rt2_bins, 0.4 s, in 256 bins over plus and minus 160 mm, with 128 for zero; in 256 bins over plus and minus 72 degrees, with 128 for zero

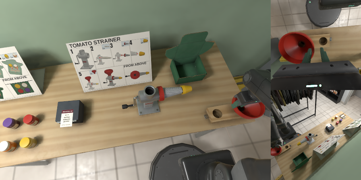R 347 -167 151, -1 2 -100, 0 100 2, 30. Base. Camera 188 325 844, 42 -4 -90, -17 -98 -3

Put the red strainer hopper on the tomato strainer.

0 128 128 124 127 128 128 186 128 128 128
